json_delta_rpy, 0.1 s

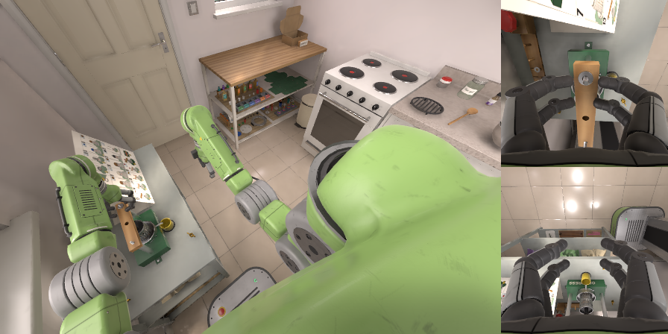R 545 -185 237, 0 0 -100, -100 1 0, 49, tips 18 -33 147, 18 33 147, -18 33 147, -18 -33 147. L 615 182 191, 0 6 -100, -5 -100 -6, 32, tips 18 25 131, 18 -22 131, -18 -22 130, -18 22 130. Base. Camera 93 -45 847, 47 -36 -81, -61 -79 0

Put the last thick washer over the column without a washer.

{"left": {"position": {"x": 0.3, "y": 0.3, "z": 6.6}, "grip": 0.23}}
